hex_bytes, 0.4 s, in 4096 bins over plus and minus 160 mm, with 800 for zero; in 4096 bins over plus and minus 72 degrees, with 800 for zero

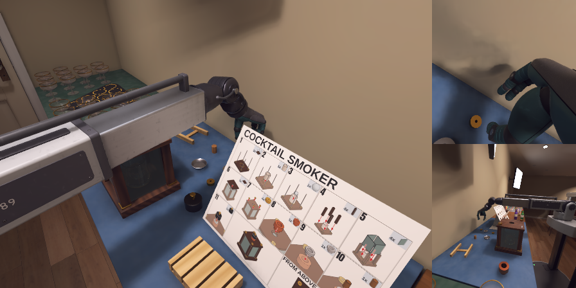R 96 456 704, -1 100 0, 84 0 54, 44, tips 15 18 122, 24 77 123, 6 77 123, -9 31 78, -18 32 70. Base. Camera 1457, -1 56 83, 100 2 0

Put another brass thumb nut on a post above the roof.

79A88FB2A7FD80480E861800800800800800800800800800800800800800800800800800800
